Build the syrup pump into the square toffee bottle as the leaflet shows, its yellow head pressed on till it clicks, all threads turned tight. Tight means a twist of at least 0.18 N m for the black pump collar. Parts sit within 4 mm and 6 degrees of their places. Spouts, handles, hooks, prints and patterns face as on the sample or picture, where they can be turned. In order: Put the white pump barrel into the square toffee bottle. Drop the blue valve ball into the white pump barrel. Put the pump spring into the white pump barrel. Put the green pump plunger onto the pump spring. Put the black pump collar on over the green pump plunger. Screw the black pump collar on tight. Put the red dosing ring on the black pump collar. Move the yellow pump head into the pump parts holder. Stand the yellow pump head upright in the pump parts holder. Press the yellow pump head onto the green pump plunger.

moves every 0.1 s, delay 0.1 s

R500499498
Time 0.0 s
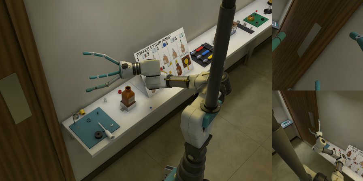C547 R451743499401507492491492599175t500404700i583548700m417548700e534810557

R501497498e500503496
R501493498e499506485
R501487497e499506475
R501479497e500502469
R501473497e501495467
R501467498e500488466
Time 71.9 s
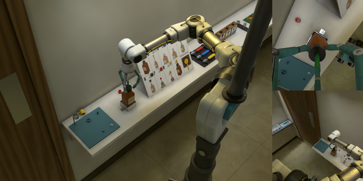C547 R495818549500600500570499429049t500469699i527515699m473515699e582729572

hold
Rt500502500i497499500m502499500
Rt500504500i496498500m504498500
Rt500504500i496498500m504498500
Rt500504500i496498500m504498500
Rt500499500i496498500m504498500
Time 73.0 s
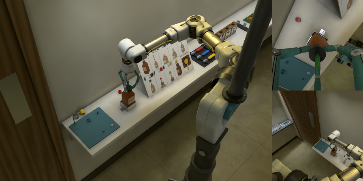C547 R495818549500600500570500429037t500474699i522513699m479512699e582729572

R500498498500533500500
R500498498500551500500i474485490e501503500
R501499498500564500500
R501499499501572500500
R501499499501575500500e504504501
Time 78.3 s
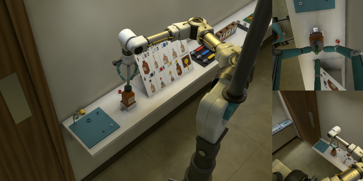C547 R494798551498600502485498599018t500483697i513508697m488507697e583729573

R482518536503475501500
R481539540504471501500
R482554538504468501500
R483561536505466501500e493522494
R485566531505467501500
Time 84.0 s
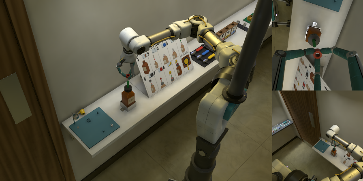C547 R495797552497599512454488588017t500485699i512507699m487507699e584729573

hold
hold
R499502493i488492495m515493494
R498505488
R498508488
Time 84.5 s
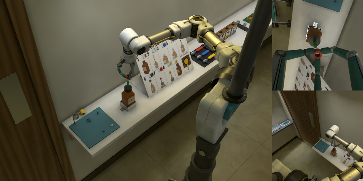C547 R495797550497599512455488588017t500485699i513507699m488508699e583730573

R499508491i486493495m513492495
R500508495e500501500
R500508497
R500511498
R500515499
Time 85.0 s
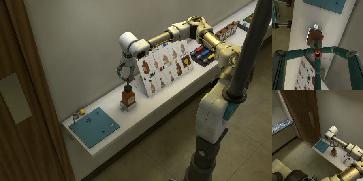C547 R495801549497599512455488588017t500485699i513507699m488508699e582731572

R500519499
R500521499
R500521499i486494495m512491495
R501520498
R500517499
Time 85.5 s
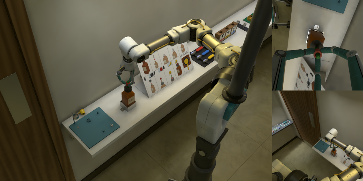C547 R494809549497599512455488588017t500485699i513507699m487507699e582735572

R501514498
R500509499
R500504498
hold
hold
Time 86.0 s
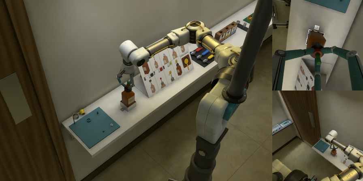C547 R495813549497599512455488588017t500485699i513507699m487507699e583737571

hold
Rt500505499i493497498m506496498
Rt500499500i500500501m500500501
Ri501500500m499500500
Rt500498500i501501500m499500500
Rt500498500i502501499m499501499
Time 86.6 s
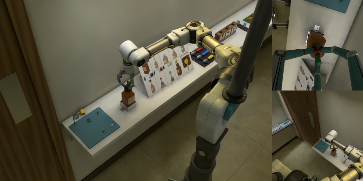C547 R495813549497599512455488588021t500483699i514508699m485508700e583737571

Rt500498500m498501500
Rt500496500i504502500m496503500
Ri504502500
hold
Rt500499500i501501500
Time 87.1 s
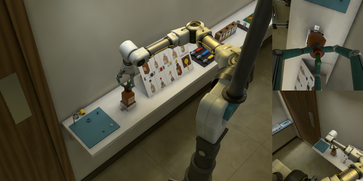C547 R495813549497599512455488588031t500478699i519511699m481511700e583737571

Rm499500500
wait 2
R500490498t500495501i505503501m496503500
R500479498
R500464497501501501500t500496500
R498455496502503502500i501501500e500479503
R487454491503506504500e490478499
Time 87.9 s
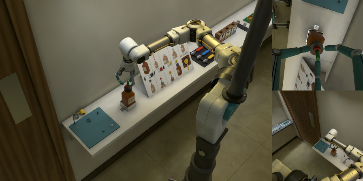C547 R494805548496599513455487589042t500473700i524514700m477514700e583734572

R472460486505509507500
R456477479506511509500
R444494475507513511500
R439509473508515513500
R438519472508516514500
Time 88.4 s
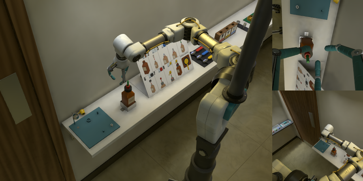C547 R478797542488597521471476593042t500473699i524514700m477514700e569731566

R439526472508516516500e459522469
R441530473507516517500e461524467
R443534474507516519500e464527465
R445538474506516519500e468532463
R447543475506516520500e470536460
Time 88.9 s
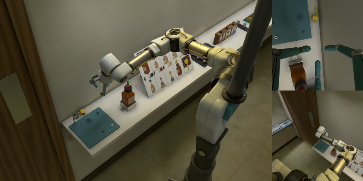C547 R454808534474590534499464593042t500473699i524514700m477514700e553740553

R451548477505515519500e474539458
R457554480505514519500e479541458
R464559482504512518500e484543458
R473563486503511517500e491544461
R482564490503509515500e497544464
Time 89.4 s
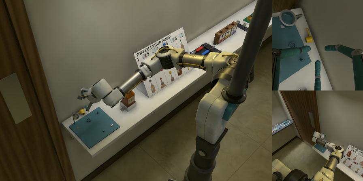C547 R436828527461580546525461589042t500473699i524514700m477514700e544755536

R489556496502506511500e502541470
R493544500501504507500e506536476
R496527501501502504500e505525483
hold
R500505499
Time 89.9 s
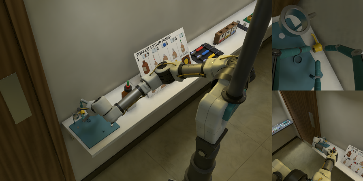C547 R432845527457575550534463586042t500473699i524514700m477514700e545768527

hold
hold
hold
R497503502502504501500
R493507503503508502500
R490511504505512503500
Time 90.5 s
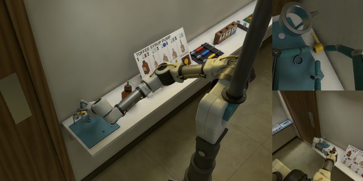C547 R432846527457574551536462585042t500473699i524514700m477514700e544769524

R489512504506513503500
R490513506505512503500
R491513507504510503500
R493511509503507502500
R495509508
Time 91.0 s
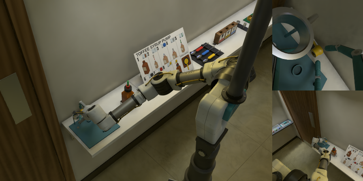C547 R428851531463570562550459576042t500473699i524514700m477514700e538771508

R497505505
hold
hold
hold
hold
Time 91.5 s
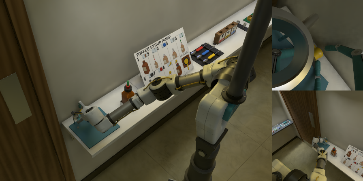C547 R427853533464569563552458574041t500473699i524514700m477514700e537772504

Rt500502501i497498500m503498500
Rt500504501i495497500m505497500
Rt500505500i495497500
Rt500506500i495497500m505497500
Rt500506500i495497500m504497500
Rt500506500i495497500m505497500
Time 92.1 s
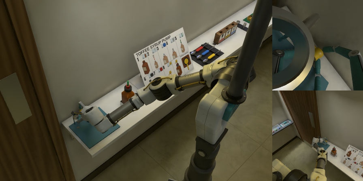C547 R427853533464569563552458574027t500480700i517510700m483510700e537772504

Rt500503499i498499499m502498499
Rt500507497i492495496m509494496
Rt500512496i485491494m515490494
Rt500515495i482490494m519488493
hold
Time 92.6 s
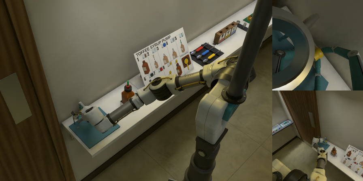C547 R427853533464569563552458574022t500483699i513507699m484510699e537772504

Ri486493495m518487493
Rm517487493
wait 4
R501499500
Ri485494495m516486493
hold
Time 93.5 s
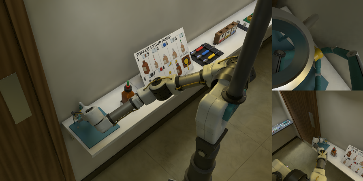C547 R427853533464569563552458574021t500483699i513508699m484510699e537772504

hold
R504489498500499500500
R508479497500498500500
R516474494499493499500
R525475491499486499500i488493495m517486493e530506560
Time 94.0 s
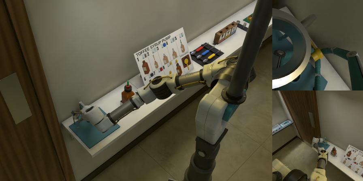C547 R428850532464569563551458575021t500483699i512508699m484510699e539771511

R536481486498477498500e549517568
R545486483498469499500
R551490481499464500500
R553493479500461501500
R552498478501464501500i488494496m516485493e563497560
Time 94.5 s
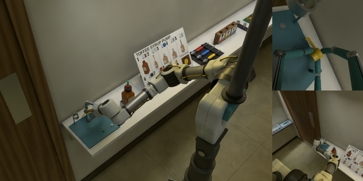C547 R441844526446571546522459589021t500483699i512508698m484510699e562776539

R547502478501468502500e555494548
R535510483501477502500
R521515488501484501500
R510514493
hold
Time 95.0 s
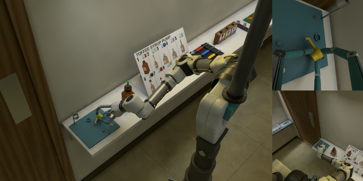C547 R455846519431568525491458590021t500483699i512508698m483509699e577776551

Ri490494496m517485492
hold
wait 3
R499499499
hold
Rt499514496i491495497
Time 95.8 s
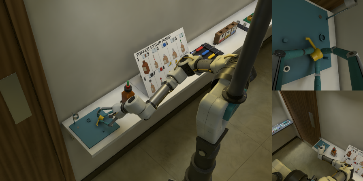C547 R455848518431569523489458590021t500483699i512508698m483509699e577776551

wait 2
R499499499499500498500
R498500499499500496500
R498500499498500495500
R498500499498500494500
R498500499498500493500
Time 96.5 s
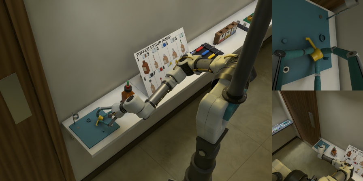C547 R455848518434571522487460591021t500483699i512508699m483509699e575775551

R498500499498500493500
R498500498498500493500
R498501498498500493500
R498500498499500493500e488488500
R498500499499500493500
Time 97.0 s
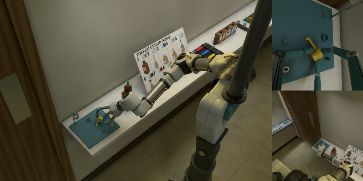C547 R455849518440578520484464592021t500483699i512508699m483509699e571771551

R498501499499500493500
R499502499499500494500
R499501499
Rt499514496i492495498m517484492
hold
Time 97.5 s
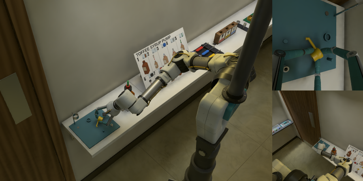C547 R454851518447582519481466592021t500483699i512508699m483509699e568769551

hold
Rt499510496i494496497m513488494
Rt500504499i498499499m504496498
Rt500499500i501500500m499500500
Rt500499500i501501500m499501500
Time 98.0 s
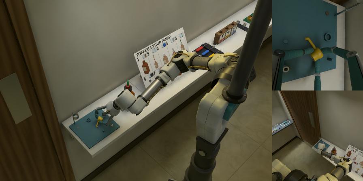C547 R454851518447583519481466592023t500482699i513508699m483510699e568769551

Rt500498500i502501500m499501500
Rt500498500i502501500m498501500
Rt500495500i506504500m495502500
Rt500492500i509505500m494503500
Rt500494500i508504500m496502500
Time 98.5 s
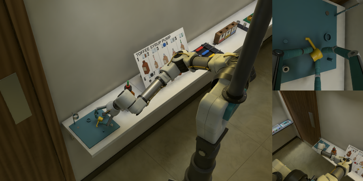C547 R454851518447583519481466592034t500476699i518511699m478512700e568769551

hold
hold
hold
R499499499498500497500
R498499500497501493500
R497498500496501490500
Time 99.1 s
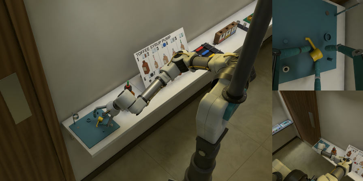C547 R454851518448583518480467592043t500472699i524514699m476514700e567768551

R496498500495501488500
R497498500495501488500
R497498500495501488500
R497498500495501488500e480485494
R497498500495501488500
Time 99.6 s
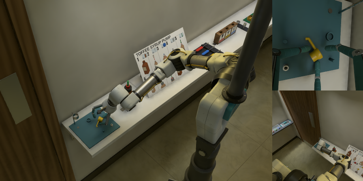C547 R454851519461591513478477595043t500472699i524514699m476514700e560763549

R497498500496501488500
R497498500496502488500
R497498500496502488500
R497498500495502487500
R497499500495501487500
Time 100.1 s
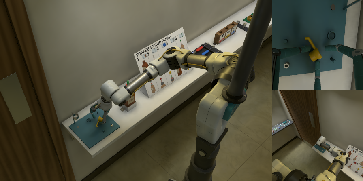C547 R454851519477597508477486596043t500472699i524514699m476514700e553759544

R497499500495501487500
R497499500496501488500
R496498500496501488500
R496499500496501489500
R497499500496501489500
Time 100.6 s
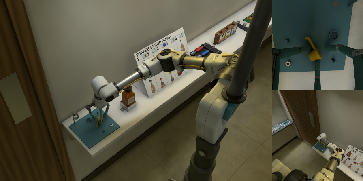C547 R453852519494600502477496597043t500472699i524514699m476514700e544756536

hold
hold
hold
hold
hold
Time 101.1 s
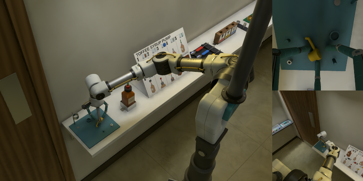C547 R453852519502600499477502597043t500472699i524514699m476514700e541755532

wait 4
R501499498
hold
hold
hold
Rt500502500i498499500m503499500
Rt500505500i496498500m505497500
hold
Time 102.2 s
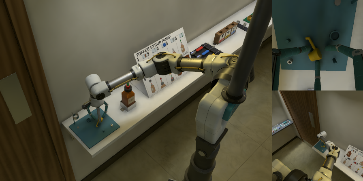C547 R453852519501600499477501597038t500474699i522513699m478513700e541755532

Rt500505500i496498500m505497500
Rt500505500i496498500m505497500
Rt500505500i496498500m505497500
Rt500499500i496498500m501500500
Rt500499500i497497500
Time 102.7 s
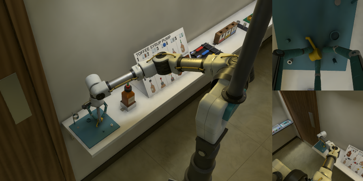C547 R453852519502600499477501597027t500480700i516510699m483510700e541755532

Ri497497500
Ri496498500
Ri496498500
Ri496498501
Ri496498501
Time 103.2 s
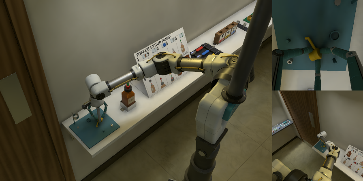C547 R453852519501600499477501597023t500479700i511506700m483510700e541755532

Ri496497500
Rt500505499i495497497m507496498
Rt500509497i491495495m511493496
Rt500509497i491495495m512493496
Rt500510497i489493495m513492495
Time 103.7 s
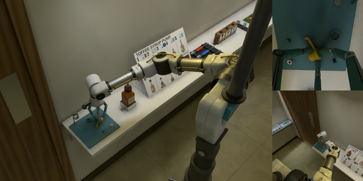C547 R453852519501600499477501597019t500481699i508505699m484510699e541755532

Rt500511497i487492495m515491495
hold
hold
R502498499502500504500
R504497499503500509500e517500524
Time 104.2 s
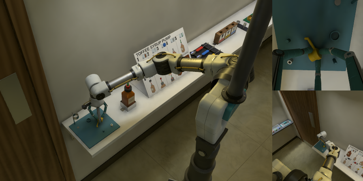C547 R453852519501600499477501597019t500481699i509505699m485510699e541755532

R507496498505499517500
R510494498506498523500i486492494m515490494
R511494496506497527500t500511497
R512495495506497529500t500513496i484491493m517488493
R512497494507497529500t500512496i486493494m515490494
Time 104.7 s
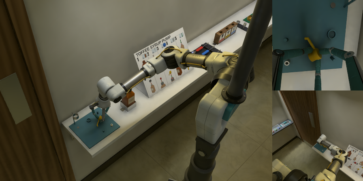C547 R454850519473596507477486596018t500481699i508505699m485510699e557759548

R511498494507497530500t500513496i484491493m517489493
R511500494507497531500t500515495i482490492m519487492
R511501494508497532500m520486491e554539508
R510502495508497532500t500515495
R510503495508497531500
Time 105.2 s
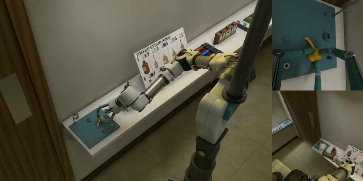C547 R456849519437576515483468593018t500481698i508505699m485510699e577772554

R509505495507497530500
R508506496507497528500e553552476
R507507498507498525500e551551469
R507507498506498522500e546548465
R506507499506499517500e537537468
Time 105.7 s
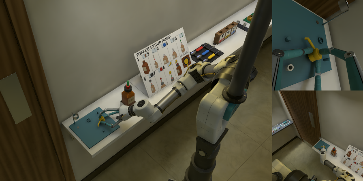C547 R457849518414548517494456590018t500481698i508505699m485510699e596790546

R505507499504499512500e527527474
R503504499503499507500t500512497i485491494m517488493e516516483
R501502499t500510497i488493495m514490494
Rt500511497i487493495m515489494
Rt500510497i487493495m514490494
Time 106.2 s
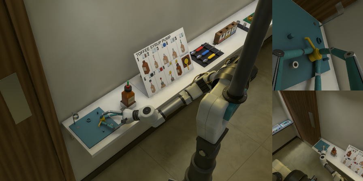C547 R458850518409538518498453588018t500481699i508505699m485510699e603797539

Rt500512497i485492494m516489494
Rt500514496i483491493m518487492
Rt500511496i486493494m514490494
Rt500503499i495497498m505497498
R500500499t500499500i501500500m499500500e504504496
Rt500498500i501500500m499500500
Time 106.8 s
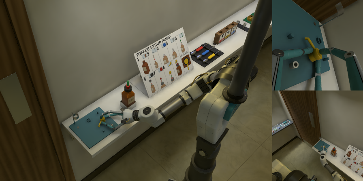C547 R458850518409538518498453588020t500480698i510506699m485511699e603798538

Rt500498500i501501500m498500500
Rt500498500i502501500m498501500
Rt500494501i506503500m495502500
Rt500493501i513507500m494503500
Rt500496501i511506500m495502500
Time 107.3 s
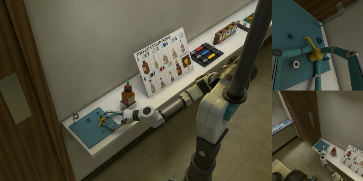C547 R458851518409538518498453588035t500473699i517510699m479513699e603799537

Rt500500501i506503500
Rt500501500
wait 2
R502498499500500497500
R504497499499500493500
R505495499498500488500
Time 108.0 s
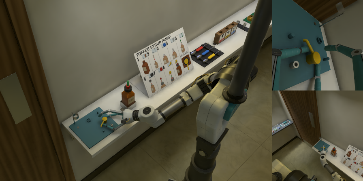C547 R458850518410539518497453588041t500473700i524513700m477514699e603798538

R507495498497499483500
R507494498497499480500
R507494497497498477500
R506493497497499476500e470465528
R505492496496499475500e466463525
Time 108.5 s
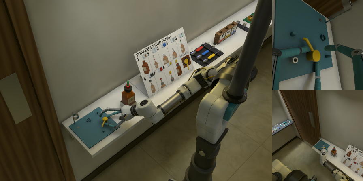C547 R461850518420559515486458590041t500473700i524513700m477514699e596789548

R504491496496499475500e462462522
R501489497496498474500
R499487498496498474500
R496485499496498473500
R494484499496499473500
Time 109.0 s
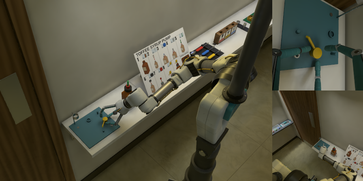C547 R463848517444582510472469591041t500473700i524513700m477514699e581775554

R493484499496499473500
R492485499496499473500
R492485499495499474500
R491486500495499475500
R492487500496499477500e454472478
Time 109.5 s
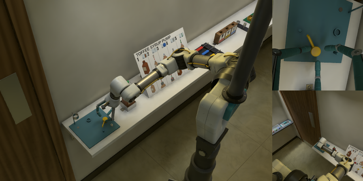C547 R462844518475597505463486592041t500473700i524513700m477514699e562762550

R493488499496499479500
R494490499497499483500
hold
R499496499499500494500
hold
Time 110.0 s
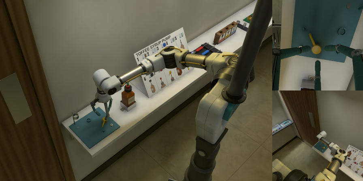C547 R461840517499600500460500592041t500473700i524513700m477514699e550755543

hold
hold
hold
R501506498501494500500
R502514498501488500500
R503519498501487500500
